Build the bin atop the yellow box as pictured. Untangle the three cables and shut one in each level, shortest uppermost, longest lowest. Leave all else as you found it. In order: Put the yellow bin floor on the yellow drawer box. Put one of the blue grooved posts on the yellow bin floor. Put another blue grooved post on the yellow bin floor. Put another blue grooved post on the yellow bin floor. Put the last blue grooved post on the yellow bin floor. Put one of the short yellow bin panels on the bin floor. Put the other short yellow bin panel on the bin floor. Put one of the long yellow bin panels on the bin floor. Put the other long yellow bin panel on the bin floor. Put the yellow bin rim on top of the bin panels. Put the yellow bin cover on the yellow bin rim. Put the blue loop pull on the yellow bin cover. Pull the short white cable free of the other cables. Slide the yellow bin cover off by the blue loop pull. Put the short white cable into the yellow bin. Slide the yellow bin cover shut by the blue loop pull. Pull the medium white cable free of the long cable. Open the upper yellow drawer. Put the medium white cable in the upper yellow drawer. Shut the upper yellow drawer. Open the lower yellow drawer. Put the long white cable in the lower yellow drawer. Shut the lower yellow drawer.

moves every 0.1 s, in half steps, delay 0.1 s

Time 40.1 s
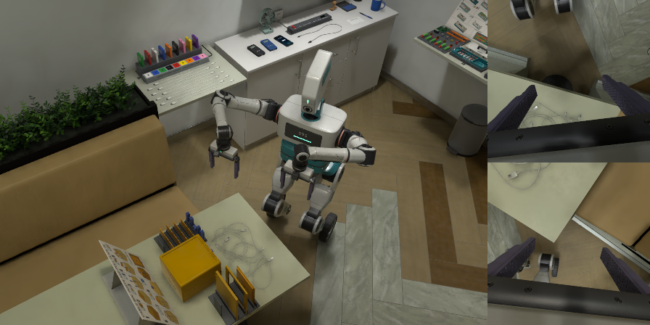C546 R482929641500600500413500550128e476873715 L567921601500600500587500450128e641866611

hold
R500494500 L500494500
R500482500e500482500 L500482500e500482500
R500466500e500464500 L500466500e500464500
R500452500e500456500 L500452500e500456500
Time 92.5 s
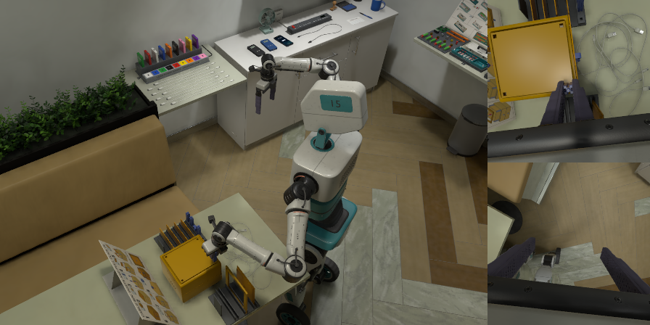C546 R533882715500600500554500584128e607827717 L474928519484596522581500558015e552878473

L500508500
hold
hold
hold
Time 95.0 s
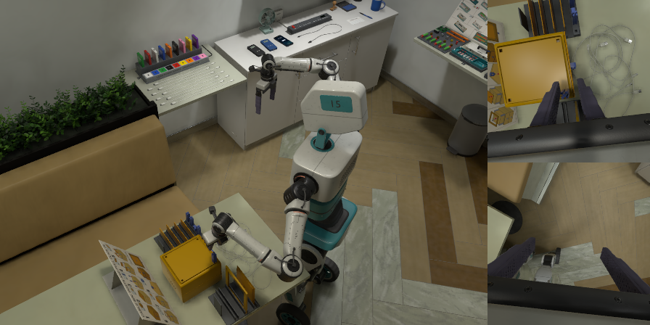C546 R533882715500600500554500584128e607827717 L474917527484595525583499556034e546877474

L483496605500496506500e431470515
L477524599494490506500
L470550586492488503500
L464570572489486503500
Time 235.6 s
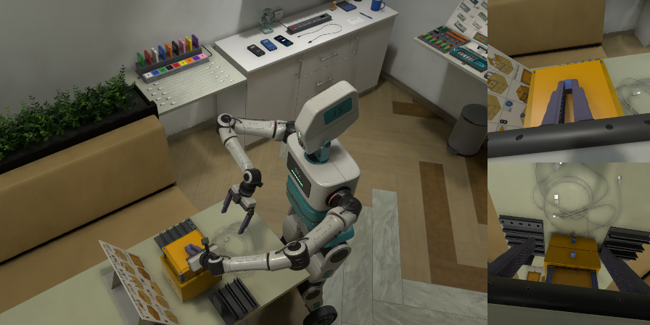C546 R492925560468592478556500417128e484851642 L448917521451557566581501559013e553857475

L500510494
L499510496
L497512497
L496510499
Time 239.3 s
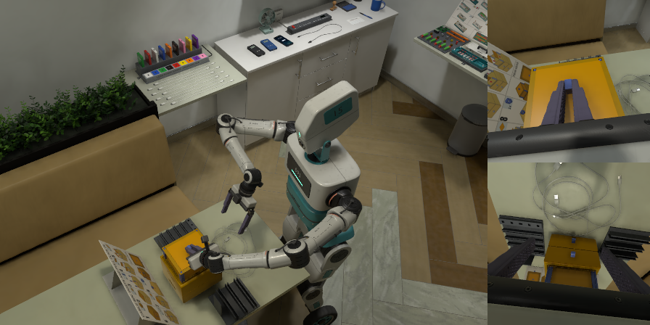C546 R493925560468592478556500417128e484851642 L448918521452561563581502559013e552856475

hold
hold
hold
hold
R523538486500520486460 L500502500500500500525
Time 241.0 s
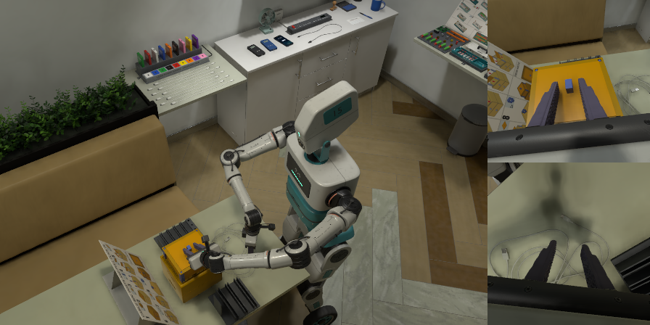C546 R516963546500600501485501401048e490880614 L450914519452561563581502559038e554854474

L568496500482532487500
L566516510480536486500
L557526509483532489500
L534530506490520493500
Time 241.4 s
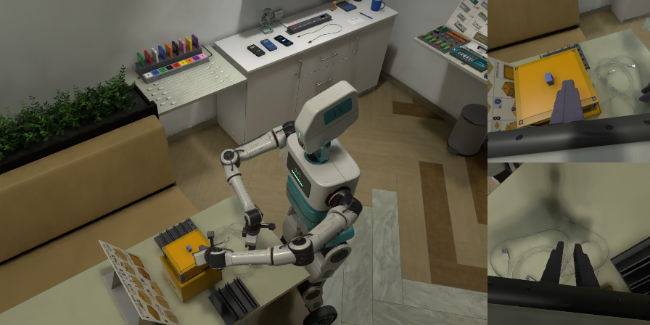C546 R516963546500600500484500401021e490879614 L463914518472572564592501540000e556848473

L511528503
L501524501
L499516501
Le496498504
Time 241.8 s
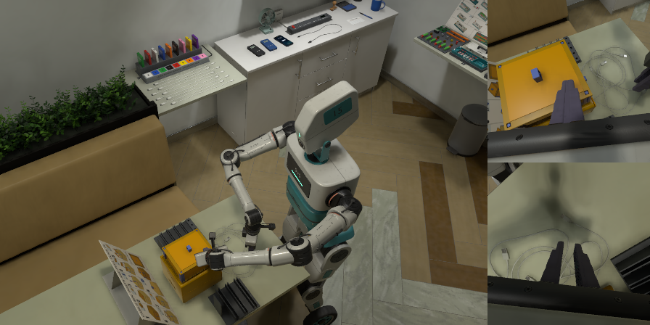C546 R516963546500600500484500401021e490879614 L466919519477574563594500535000e554850474

L500506500
hold
hold
R493522501500492500496
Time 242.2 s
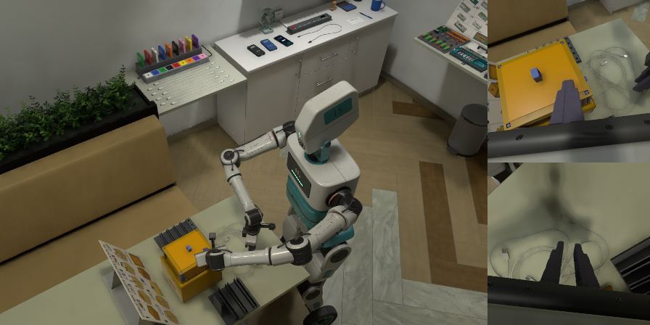C546 R516963546500600500484500401021e490879614 L466919519477574563594500535000e554849475

R489542503500488500500
R490552501500490500500
R496552501
R497542500
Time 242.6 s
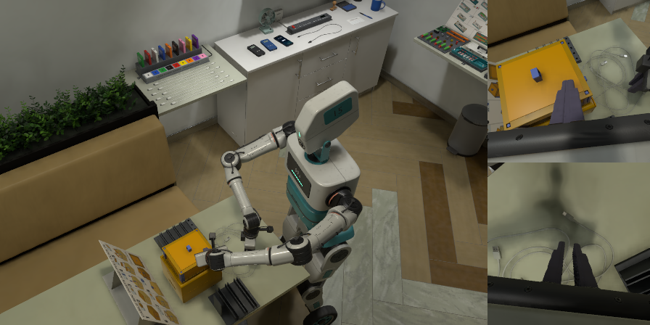C546 R514972546500600500491500400017e491883614 L466919519477574563594500535000e554849475

R499528501
R500512500
hold
hold
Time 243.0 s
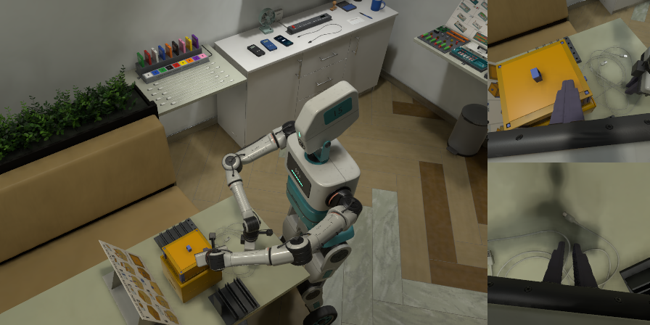C546 R514977546500600500491500400017e492886614 L466919519477574563594500535000e554849475

R500500500500498500484
hold
hold
hold
R499500499
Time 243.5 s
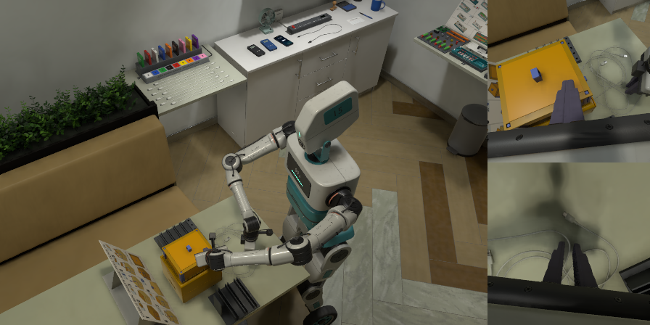C546 R514977546500600500492500400017e492886614 L466919519477574563594500535000e554849475

hold
R500482500
R500448500
R500424500
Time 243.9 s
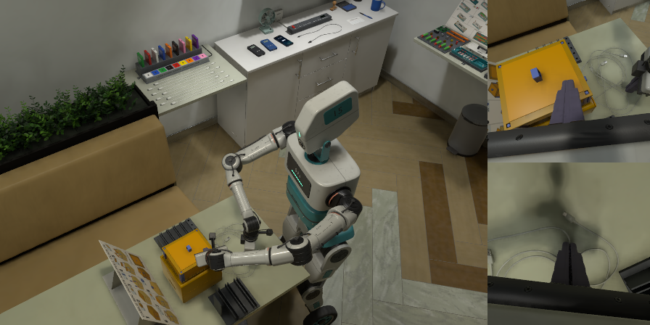C546 R514974546499600500492500400002e491884615 L466919519477574563594500535000e554849475

R500418500
R497418503500500500500
R496416507499500501500
R494412511497500503500
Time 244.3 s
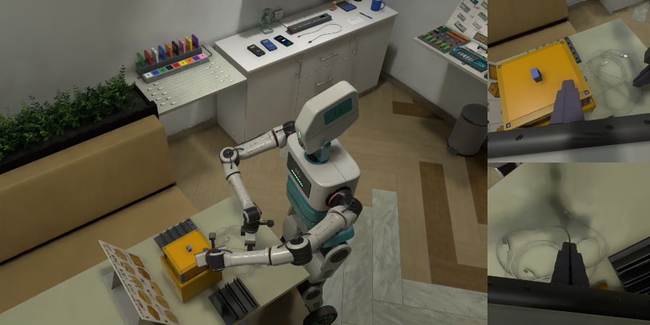C546 R514958547499600500492499400002e489877616 L466919519477574563594500535000e554849475

R493406516497500506500
R490404521497500508500e487438524
R489404523496498510500
R490404521496498507500
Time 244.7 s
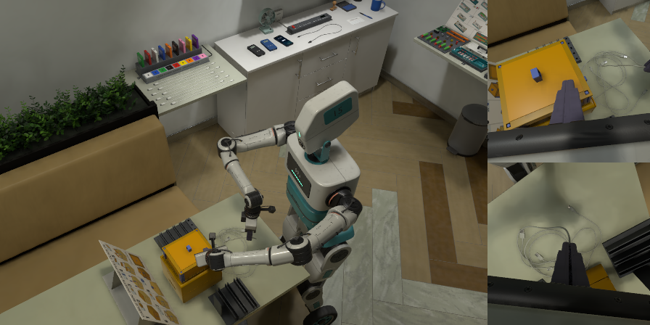C546 R512938550495600496492496400002e486865621 L466919519477574563594500535000e554849475

R490406521496500507500
R490406521496500507500
R490404524496500507500
R490406524494500508500
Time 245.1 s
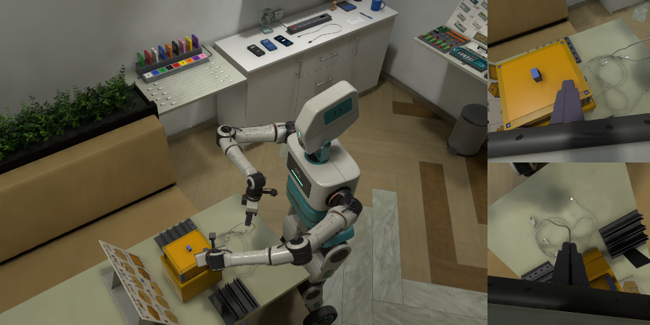C546 R510917555488599492493491401002e485853627 L466919519477574563594500535000e554849475

R491410523493500510500
R491414523494500511500
R491414525494502511500
R491414525493502510500
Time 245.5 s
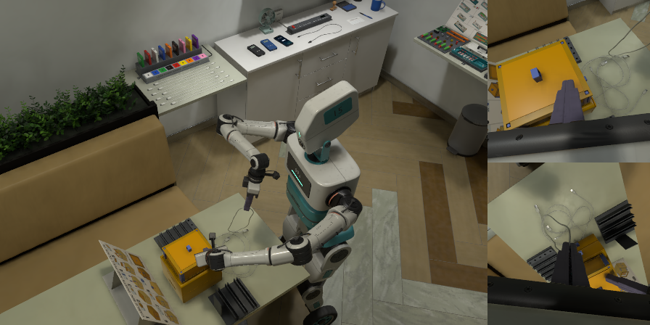C546 R509897560481597487494485401002e486843634 L466919519477574563594500535000e554849475

R491414525491502511500e520438540
R491414525491502511500e527430544
R493414524493502510500e525442540
R490414524493502510500e530446541
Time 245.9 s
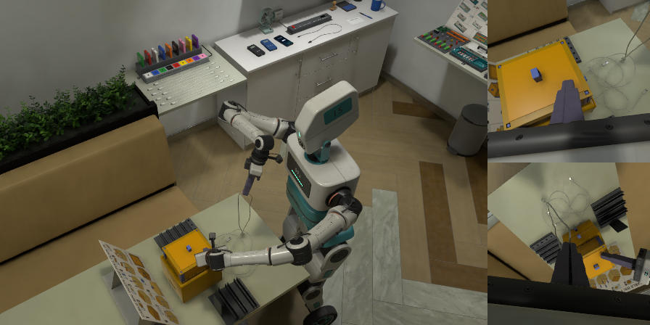C546 R507878566472594481494479402002e489830643 L466919519477574563594500535000e554849475

R490414524491502511500e534446543
R494432520494502508500e525462531
R497468508
hold
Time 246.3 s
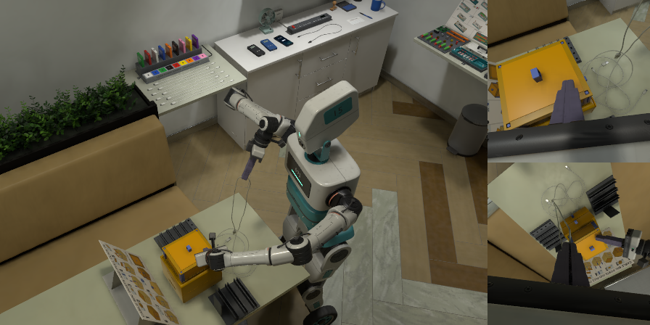C546 R506860571466591476495473404002e496820651 L466919519477574563594500535000e554849475

hold
hold
R500500500499500501500
hold
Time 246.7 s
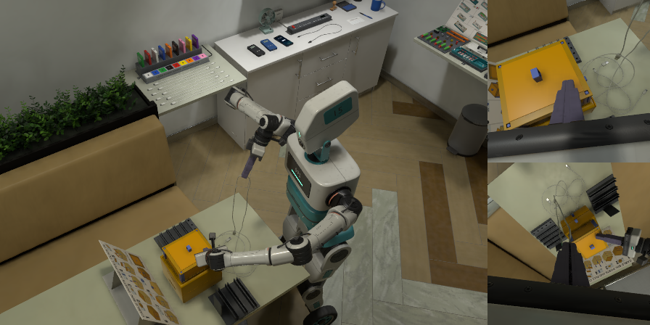C546 R505859571465591477495473404002e496819651 L466919519477574563594500535000e554849475

hold
hold
hold
hold
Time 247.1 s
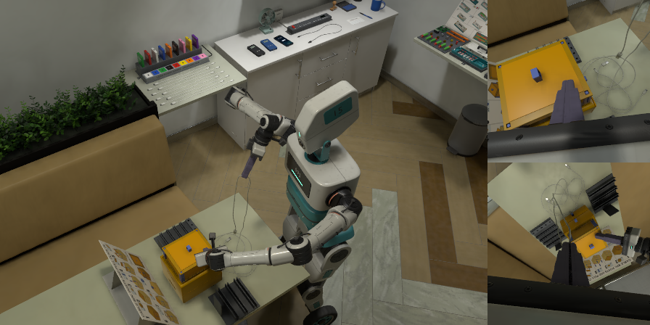C546 R505859571465590476495472404002e496819651 L466919519477574563594500535000e554849475

hold
hold
hold
hold
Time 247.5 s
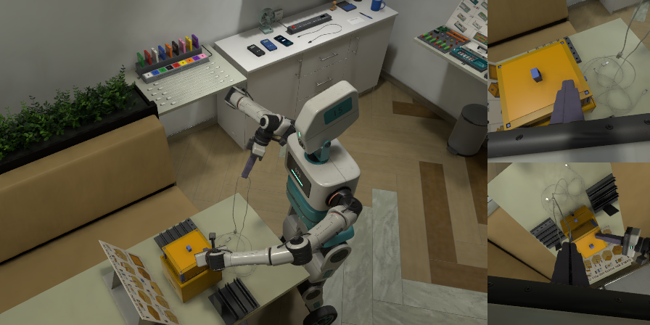C546 R505859571465590476495473404002e496819651 L466919519477574563594500535000e554849475

hold
hold
hold
hold
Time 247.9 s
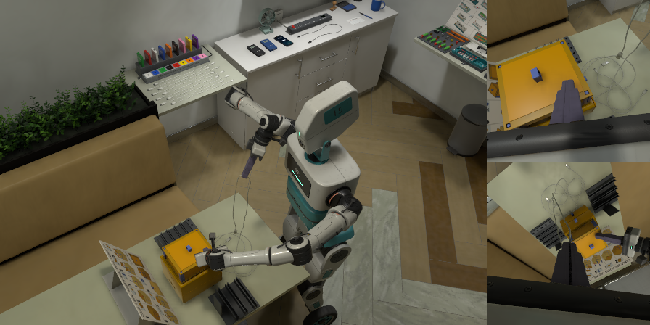C546 R505859571465590476495473404002e496819651 L466919519477574563594500535000e554849475

hold
R496510533493486482500
R491520565485474465500
R487528583479470459500
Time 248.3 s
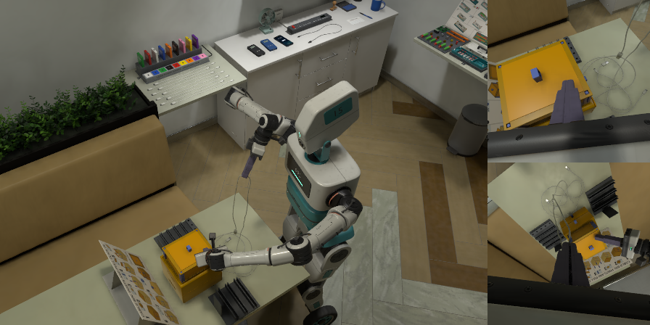C546 R505860575474592471499470405002e494829663 L466919518476574564594500535000e554849474

R490532578482470462500
R493540566494472477500
R491550559506476494500
R493562549511478506500
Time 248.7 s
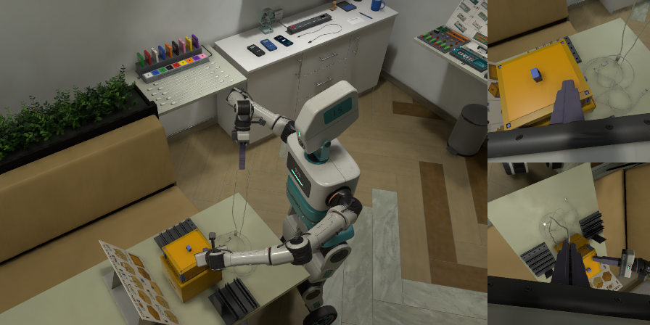C546 R503867590501591459509459409002e497844682 L466919519477574563594500535000e554849475

R497568534511480509500
R513574501510486507500
R528582469507490504500
R540586446506494503500
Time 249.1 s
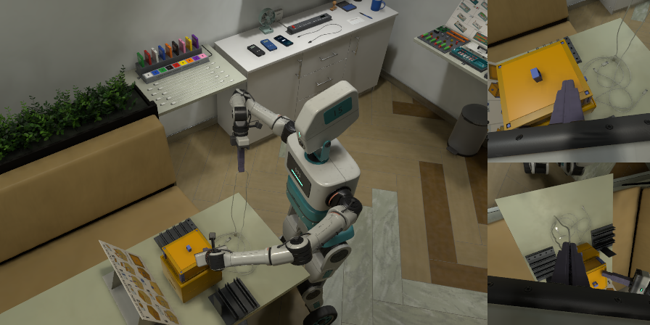C546 R503881596503594466524466409002e500851687 L466919519476574563594500535000e554849475

R546584435506496503500e459504436
R548584432506494503500
R548584432504494501500
R548584432503496500500
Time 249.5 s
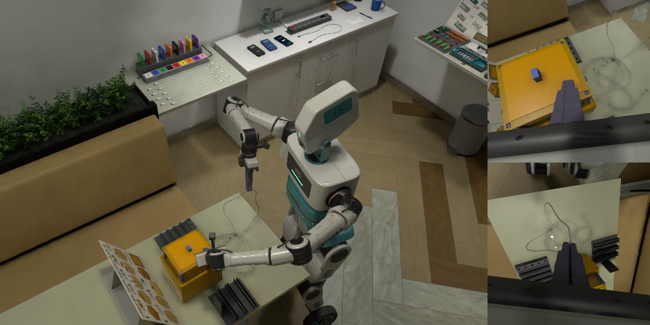C546 R513900584502596471529472408002e491853673 L466919519476574563594500535000e554849475

R547584431503496503500
R547586431500496503500
R546586429497496503500
R546586429494496500500
